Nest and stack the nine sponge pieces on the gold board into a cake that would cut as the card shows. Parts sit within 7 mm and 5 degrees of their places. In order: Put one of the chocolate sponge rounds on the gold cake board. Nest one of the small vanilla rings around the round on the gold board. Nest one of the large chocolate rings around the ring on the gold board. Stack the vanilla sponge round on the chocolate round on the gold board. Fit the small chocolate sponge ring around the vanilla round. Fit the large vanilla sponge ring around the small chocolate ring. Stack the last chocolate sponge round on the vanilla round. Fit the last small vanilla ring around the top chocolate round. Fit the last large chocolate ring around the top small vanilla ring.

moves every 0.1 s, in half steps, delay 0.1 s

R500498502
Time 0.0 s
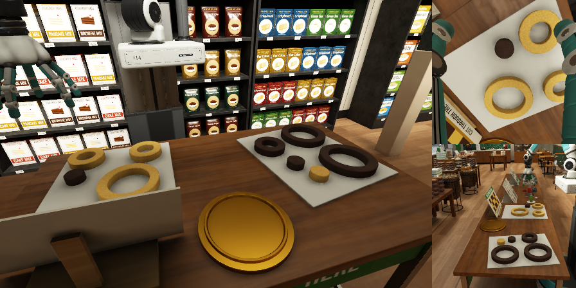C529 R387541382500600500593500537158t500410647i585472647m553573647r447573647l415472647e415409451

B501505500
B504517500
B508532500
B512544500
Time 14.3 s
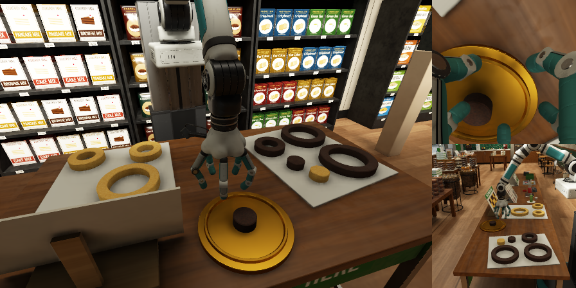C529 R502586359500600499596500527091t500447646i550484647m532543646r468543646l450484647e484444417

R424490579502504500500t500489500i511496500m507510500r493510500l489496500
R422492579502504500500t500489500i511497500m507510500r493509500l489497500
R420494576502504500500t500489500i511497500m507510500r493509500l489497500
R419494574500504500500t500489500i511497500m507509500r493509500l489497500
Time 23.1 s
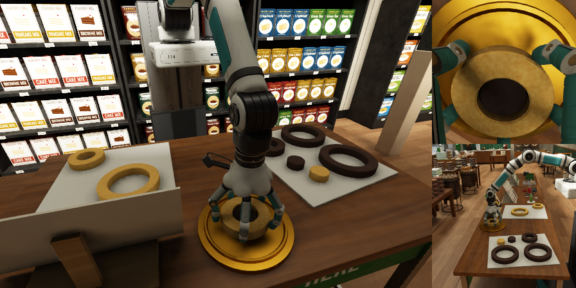C529 R516598339500600500599500515113t500431647i558480646m537550647r463551647l442480646e490466410

R498508502
Ri496502500
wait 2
R500500502
Rt500495501i504500502m502503502r498503502l496500502
R498498502t500486501i518495502m510515502r490514502l483496502
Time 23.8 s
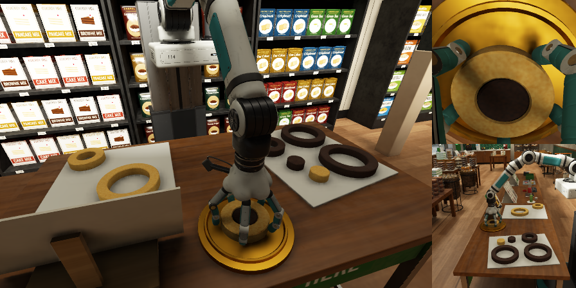C529 R517600339500600500599500515113t500431647i557480646m537550647r463551647l442480646e490468409

R498496502t500481500i522493501m515521500r487519501l478494501
R498490502t500488499i522493498m512518498r488517498l479493498
R498482502t500491499
R500468502t500495499
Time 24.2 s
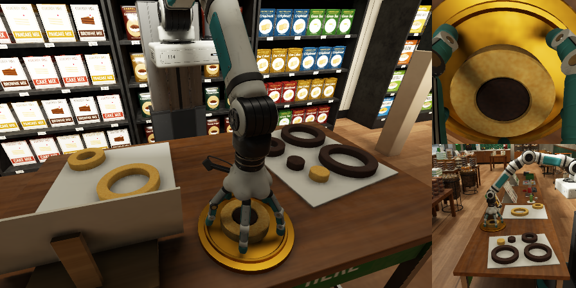C529 R517599339500600500599500515156t500413647i579474648m550569648r450569648l420474648e490467409

R507454507t500498499
R534454525500498500500t500501500m501500500l499500500
R560462546500496500500
R579472558500494500500
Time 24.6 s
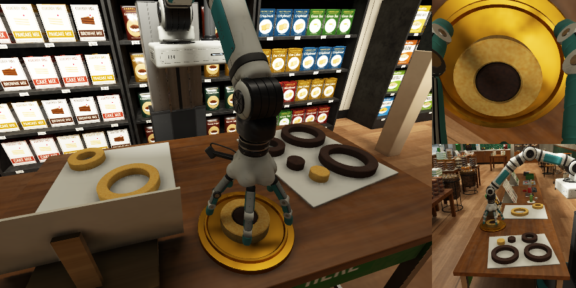C529 R520591341500600500599500515158t500410646i585472647m553573647r447572647l415472646e492460412

R584480561500494500500
R586486561500494500500
R586488561500492500500
R584488561502492498500
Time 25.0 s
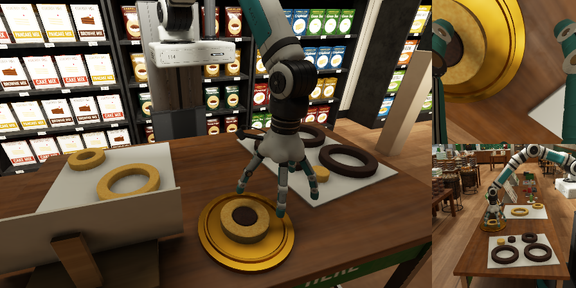C529 R539587354500600500598500519158t500410647i585472647m553573647r447572647l414472647e501455419

R584492563502494498500
R584494561500494500500
R586494561500494500500
R586496563500494498500
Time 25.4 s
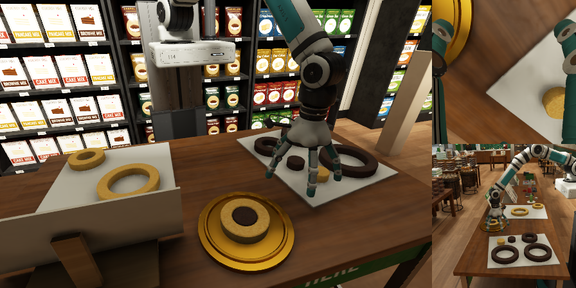C529 R558585367499600500597501525158t500410647i585472647m553573647r447572647l414472647e511454427

R584496563500494498500
R584498561500494498500
R586498561500492500500
R586500561500492500500
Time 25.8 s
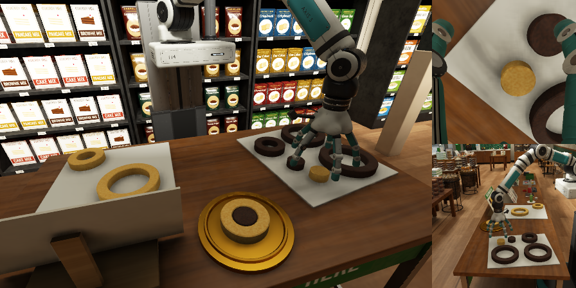C529 R578585381500600500596500529158t500410647i585472647m553573647r447572647l414472647e521456434

R586502563500494498500
R584504561500494498500
R582504561500494498500
R571508552500494498500
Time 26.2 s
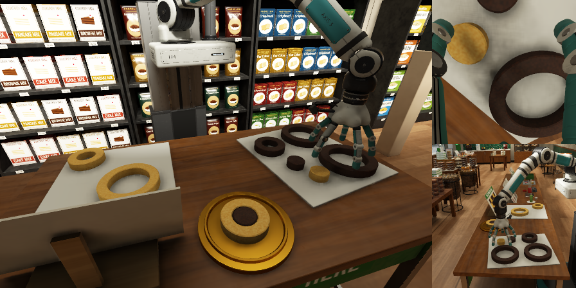C529 R598586394500600500594501534158t500410647i585472647m553573647r447572647l414472647e530463442

R555510541
R536510527500498500500
R521508518
R506504509500498498500
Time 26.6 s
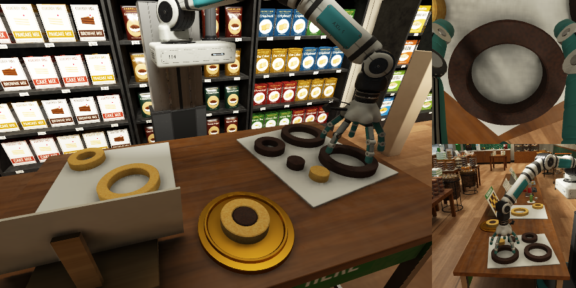C529 R611588404499600500593501537158t500410647i585472647m553573647r447572647l414472647e536471447

R499500504
hold
hold
Rt500498499i502499499m501501499r499502499l499500499
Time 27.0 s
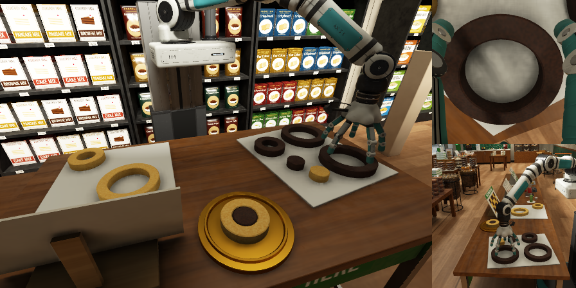C529 R612589405500600500593500538158t500410647i585472647m553573647r447572647l414472647e536472447

Rt500491495i509497496m505507496r495508496l492497496
Rt500482488i518494489m511516489r489516489l482494489
Rt500478484i522493485m514520485r486519485l477492485
Rt500482486i519494486m511516486r488516486l481494486
hold
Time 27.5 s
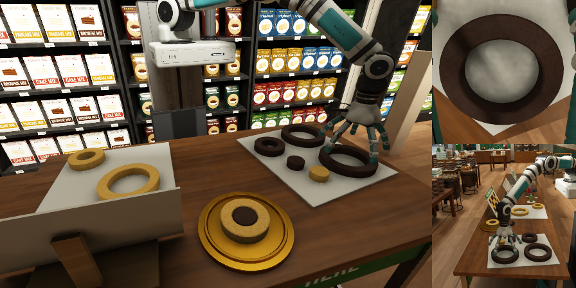C529 R612589405500600500593500538158t500393636i601467638m563587638r438586638l399467638e536472447

hold
hold
Rm501501499
R496508499t500504502i496501502m498497502r502497502l504501502
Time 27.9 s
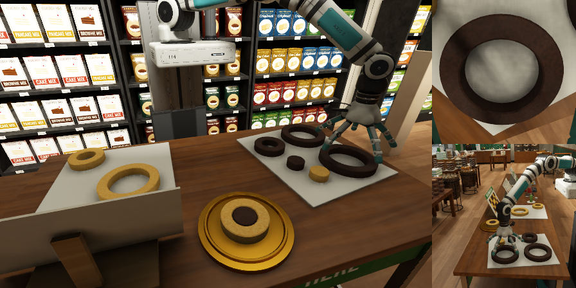C529 R612589405500600500593500538158t500383627i613463629m569595629r431596629l388464629e536472447

R496530497t500507506i492503505m496493505r505493505l508503505
R496542497t500510508i490503506m494491507r506491506l510503506
R498542500t500511509i490503507m493491507r506491507l509503507
R498534502t500511508i489503507m493491507r506491507l510503507
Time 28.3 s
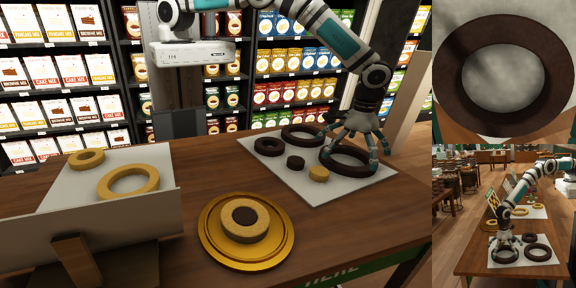C529 R612596404500600500593500538158t500391634i604466634m564588635r436588634l397467635e537478447

R496522501t500511508i490503508m494492507r507491508l511504508
R496510501t500511507i490504507m494492506r507491507l511504507
Rt500506504i495502503m494492506r503496503l505502503
R498500502i494502503m497496503r503496503
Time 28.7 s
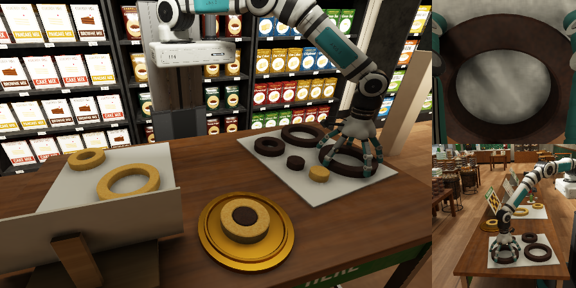C529 R612601404500600500593500538158t500405644i592470643m557578643r443578643l408470643e537482446

R498502502t500498498i498500501m501501500r501499501
Rt500502500i494502503m498497501r504495503l507502503
Rt500504501i491503503m496494502r505493503l509503504
Ri491503504m495494503
hold
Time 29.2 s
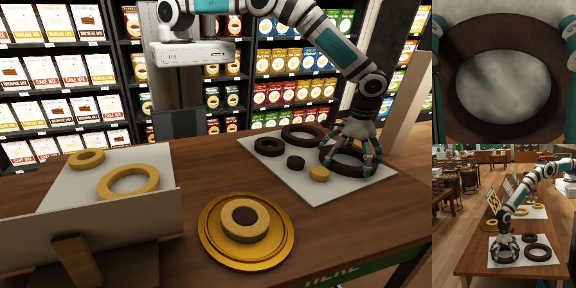C529 R612601404500600500593500538158t500405644i589471644m555576644r444577644l410471643e537483446

hold
R496490501i493502503
R496478501i494502502
R498458502m497495502
R492442498
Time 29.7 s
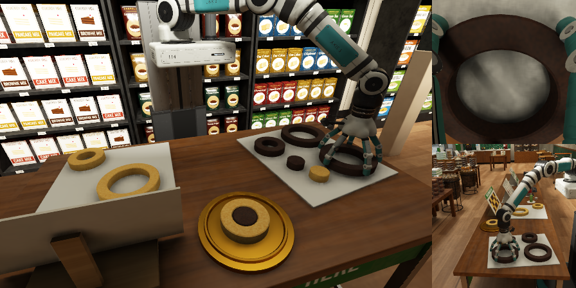C529 R612599404500600500593500538158t500405644i587471645m555576644r445576644l411471644e537481446

R467444481
R438456460
R419470446
R411480442t500504501i496502501l505501502
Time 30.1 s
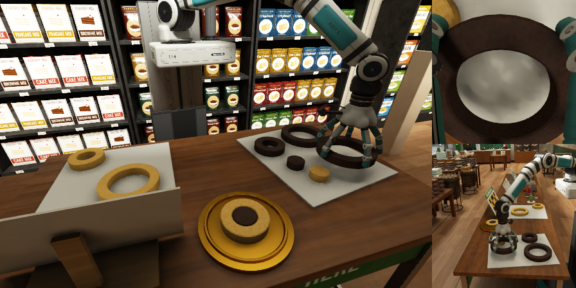C529 R603589398500600500593500538158t500405644i587471645m555575644r445576644l411471644e534468444

R409484442
R409486442
R410490440
R408492440
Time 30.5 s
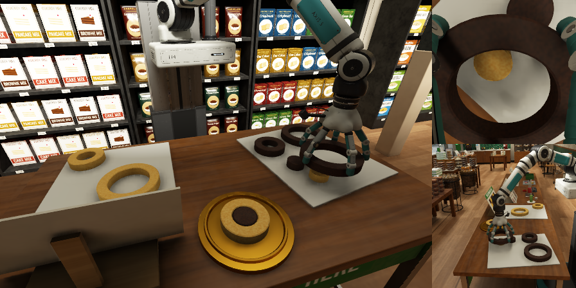C529 R584586385501600500593499538158t500406643i587471644m555575644r445575644l411471644e524459437

R408494440
R409494442
R409494442
R410496440
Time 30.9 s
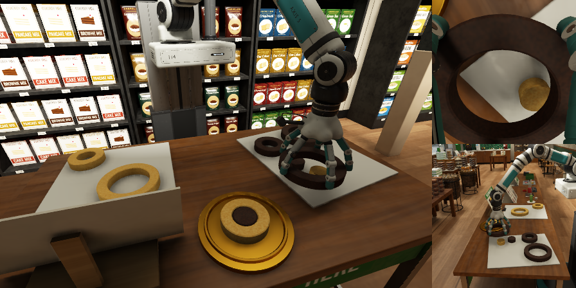C529 R564585371500600500593499538158t500406643i587471644m555575644r445575644l411471644e515454429

R410498440
R409498442
R407500442
R407502442t500503502i495502503l504500502
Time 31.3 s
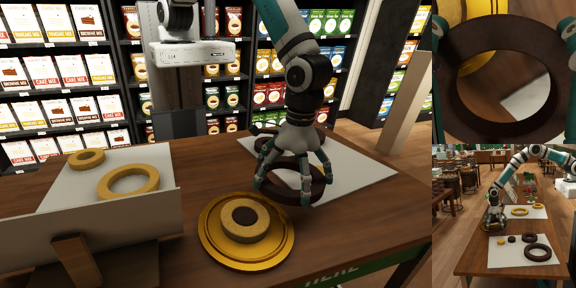C529 R544585358500600500593500538158t500406643i587471644m555575644r445575644l411471644e505453422

R410504440
R411504442
R424506451
R438508462
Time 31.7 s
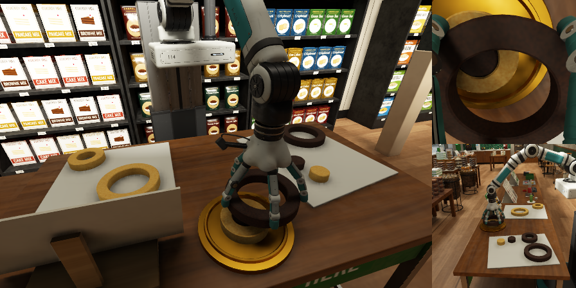C529 R524587344500600500593500538158t500406644i588471645m555575644r445575644l410470644e494456415

R458510474
R474510485
R489506496
hold
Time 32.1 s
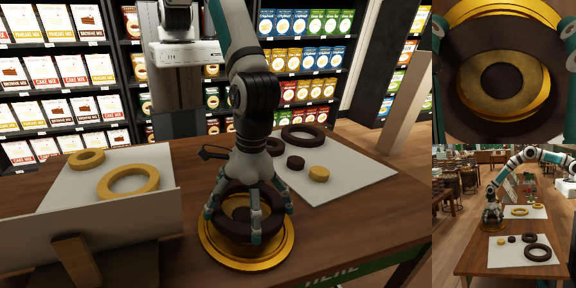C529 R516590339500600500593500538158t500406644i588471645m555575644r445575644l410470644e490460412

hold
hold
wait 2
R498504500
R498510498
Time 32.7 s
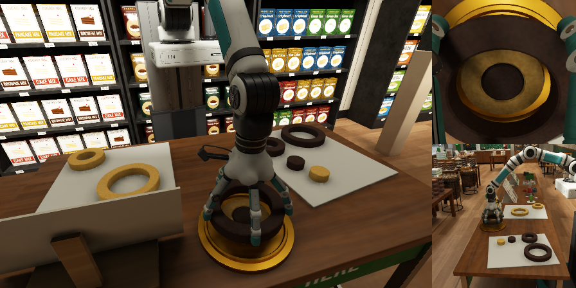C529 R517590339500600500593500538158t500406644i588471645m555575644r445575644l410470644e489460412

R498514500
R498516502i494501502m497494503l505502502
R498520502
R498520502
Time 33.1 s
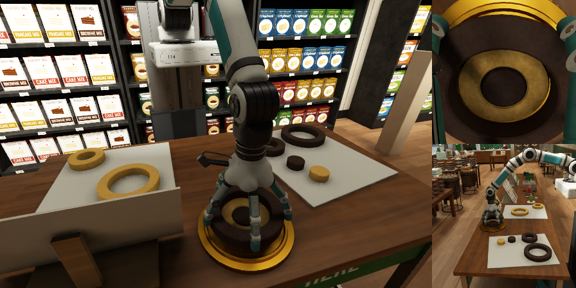C529 R517594339500600500593500538158t500406644i588471645m555575644r445575644l410471644e490463411

R498522502
R498520502
R498514502
R498508502
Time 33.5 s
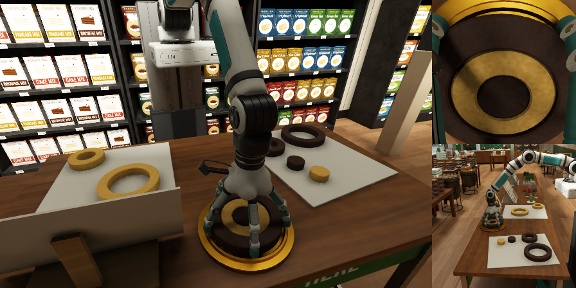C529 R517599339500600500593500538158t500405644i588470645m555575644r445575644l411471644e490467410

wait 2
R500500502i496502502m497497502r502497502l503500501
Rt500501501i499501501m499499501r501499501l501500501
Rt500499500i501500500m500500499r500501500l499500500
R498496502
R498490502t500499499i500500499m501501499r499501499l500500499
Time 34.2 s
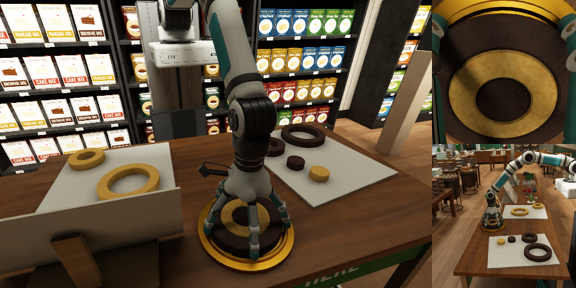C529 R517600339500600500593500538158t500404644i590470644m556576644r445576644l409470644e490468409

R498482502t500499499i500500499r499501499l499500499
R498468502t500497498i503499498m502503499r498502498l497499498
R498460502t500493495i507498495m504506496r496506495l493498495
R498464500i507498496r496506495
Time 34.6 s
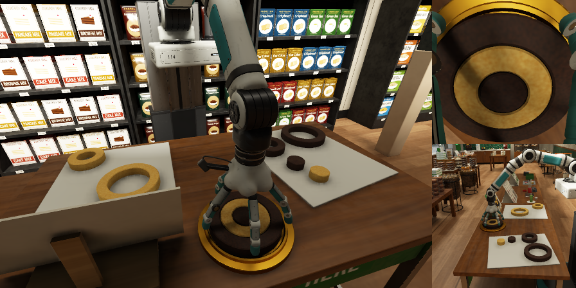C529 R517595339500600500593500538158t500402642i591469643m557578643r443578643l407470642e490465410

R498476502i505499497l496499497
R498488502m501502498
Ri502500499
hold
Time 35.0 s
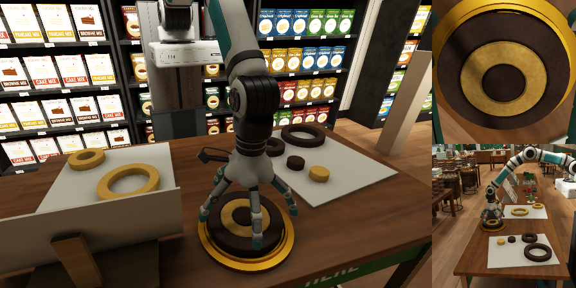C529 R517591339500600500593500538158t500397638i597468639m560582639r440583638l403468639e490461411

hold
R503490505500502500500t500502501i498501501m499500500l500500501
R508482510500504500500t500505504i495502504m497497503r502498503l504501503
R523478519500506500500t500508506i492503506m496494505r504495505l507503505
R541478530500512500500t500510507i490503507m494492507r506492507l510503507
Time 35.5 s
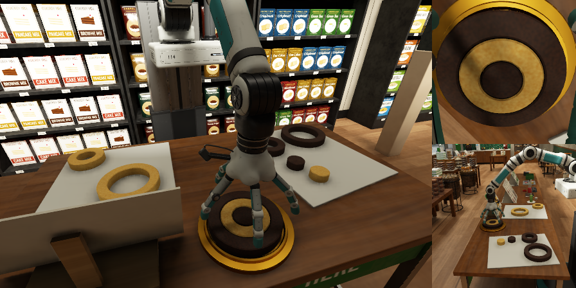C529 R518589339500600500593500536158t500399639i596469640m559582639r440583639l403468639e490460412

R560480546500516500500t500511505i489504505m494491506r507491506l511504506
R573482555500520500500t500510503i488504503m493491504r507490504l512504504
R582486562500522500500t500508501i489504501m493491502r507490502l512504502
R585488565500524500500t500504500i490503500m494492501r506491501l510503500
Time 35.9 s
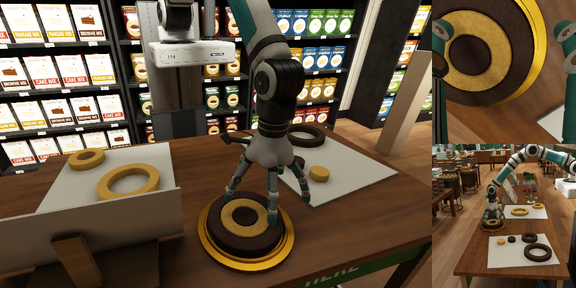C529 R531585348500600500597500525158t500412647i583473647m552572646r447573646l416473647e497455417

R585492565500524498500t500502500i490503500m494492500r505492500l510503500
R586494563500524498500t500504499i490503499m494492499r505492499l510503499
R588498564502524498500t500507500i490503500m494492500r506492500l510503500
R587500566502524500500t500509500i490503500m494492500r506492500l510503500
